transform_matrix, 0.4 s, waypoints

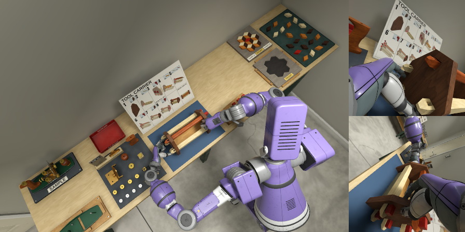R 435 183 129, 50 12 -86, -21 98 1, 13, tips 15 33 124, 22 61 123, 4 62 122, -10 40 66. L 421 440 53, 20 -90 -39, -98 -22 0, 57, tips 14 2 124, 15 -95 126, 6 -44 69, -10 -41 62. Base. Camera 77 443 1349, 36 -8 -93, -39 -92 -8
right matrix: -0.840 -0.214 0.498 0.435 -0.179 0.977 0.117 0.183 -0.512 0.009 -0.859 0.129; gripper: 0.013; thumb: 0.015 0.033 0.124; index: 0.022 0.061 0.123; middle: 0.004 0.062 0.122; ring: -0.010 0.040 0.066
left matrix: 0.084 -0.976 0.201 0.421 -0.383 -0.218 -0.898 0.440 0.920 -0.001 -0.392 0.053; gripper: 0.057; thumb: 0.014 0.002 0.124; index: 0.015 -0.095 0.126; middle: 0.006 -0.044 0.069; ring: -0.010 -0.041 0.062
base: 0.000 0.000 0.000

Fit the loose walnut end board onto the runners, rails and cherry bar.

right matrix: -0.843 -0.216 0.493 0.433 -0.182 0.976 0.116 0.183 -0.507 0.008 -0.862 0.134; gripper: 0.017; thumb: 0.016 0.031 0.125; index: 0.023 0.064 0.123; middle: 0.004 0.064 0.122
left matrix: 0.084 -0.976 0.204 0.414 -0.383 -0.220 -0.897 0.476 0.920 -0.003 -0.392 0.071; gripper: 0.059; thumb: 0.016 0.004 0.124; index: 0.015 -0.098 0.125; middle: 0.006 -0.043 0.074; ring: -0.010 -0.040 0.066
